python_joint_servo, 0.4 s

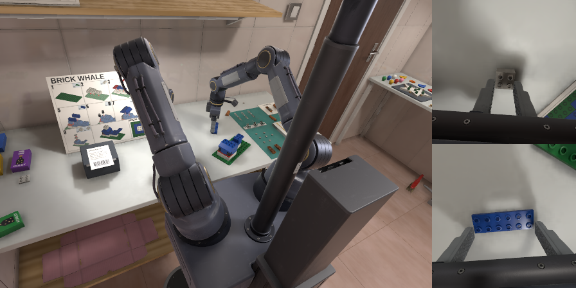R joints -3 61 -6 69 -20 51 -44, 595 -188 825, 0 -1 -100, -84 54 0, 93. L joints -9 53 3 90 -32 45 -22, 513 107 848, 0 0 -100, 84 55 0, 29. Torso joints 537. Base. Camera -280 375 1551, 64 -44 -63, -47 -87 13
right.servo_j([-0.056, 1.072, -0.099, 1.212, -0.347, 0.894, -0.768])
right.gripper.move(0.093)
left.servo_j([-0.150, 0.929, 0.050, 1.571, -0.561, 0.785, -0.383])
left.gripper.move(0.029)
torso.move(0.537)
base.move(0.000, 0.000, 0.000)

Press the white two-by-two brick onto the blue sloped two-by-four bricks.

right.servo_j([-0.050, 1.090, -0.100, 1.205, -0.348, 0.880, -0.768])
right.gripper.move(0.075)
left.servo_j([-0.149, 0.930, 0.050, 1.570, -0.561, 0.786, -0.383])
